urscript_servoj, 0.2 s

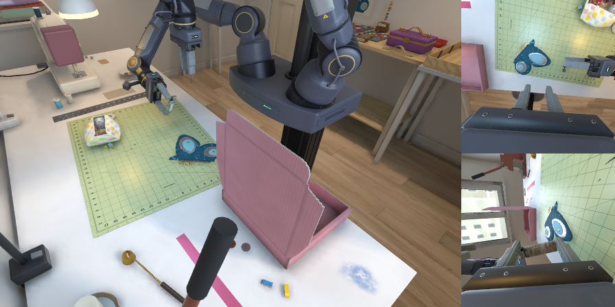R joints 56 64 35 88 11 65 -43, 442 -205 132, -3 94 -34, 9 -33 -94, 73. L joints -40 44 7 87 -21 66 57, 395 -96 298, 0 1 -100, 0 -100 -1, 31. Torso joints 566. Base. Camera 768 610 621, -47 -60 -65, -80 60 2
servoj([0.9746, 1.1183, 0.6085, 1.5279, 0.1854, 1.1260, -0.7573]) # right
rq_move(86) # right
servoj([-0.7023, 0.7602, 0.1245, 1.5166, -0.3608, 1.1571, 0.9996]) # left
rq_move(184) # left
set_torso([0.566])
set_base([0.000, 0.000, 0.0000])

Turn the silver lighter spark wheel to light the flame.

servoj([1.0679, 1.1761, 0.5952, 1.4963, 0.2628, 1.2844, -0.7102]) # right
rq_move(92) # right
servoj([-0.7701, 0.8887, 0.1247, 1.4044, -0.3567, 1.1471, 1.0586]) # left
rq_move(213) # left
